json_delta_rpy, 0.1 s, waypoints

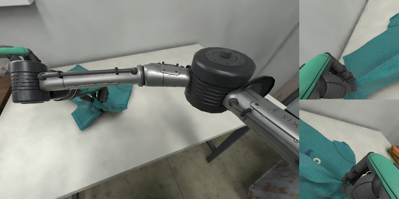R 489 162 95, 15 3 -99, 88 -45 12, 0, tips 16 37 125, 22 52 126, 4 51 125, -12 47 121, -28 49 109. L 658 437 97, 5 -15 -99, -83 55 -12, 0, tips 15 -40 126, 20 -55 127, 4 -51 126, -13 -47 122, -28 -49 109. Base. Head -4 36. Camera 175 -6 425, 67 -6 -74, -7 -100 1

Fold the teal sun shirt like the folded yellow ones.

{"right": {"position": {"x": 1.3, "y": -0.9, "z": 2.6}, "rotation": {"roll": -0.4, "pitch": -0.2, "yaw": 0.4}, "thumb": {"thumb_x": 1.3, "thumb_y": 22.9, "thumb_z": -9.4}, "index": {"index_x": -2.0, "index_y": -13.2, "index_z": -5.1}, "middle": {"middle_x": 0.3, "middle_y": -5.1, "middle_z": -2.5}, "ring": {"ring_x": 0.0, "ring_y": -0.1, "ring_z": 0.0}, "little": {"little_x": 0.1, "little_y": 0.0, "little_z": 0.0}}, "left": {"position": {"x": -0.1, "y": -0.2, "z": 2.8}, "rotation": {"roll": -0.4, "pitch": -0.5, "yaw": 0.1}, "thumb": {"thumb_x": 1.8, "thumb_y": -24.4, "thumb_z": -9.7}, "index": {"index_x": -0.3, "index_y": 14.0, "index_z": -5.8}, "middle": {"middle_x": 0.5, "middle_y": 7.2, "middle_z": -3.5}, "little": {"little_x": 0.1, "little_y": 0.0, "little_z": 0.0}}, "base": {"forward": -0.1, "left": -0.2, "turn_left": 0.0}, "head": {"pan": -0.3, "tilt": 0.6}}
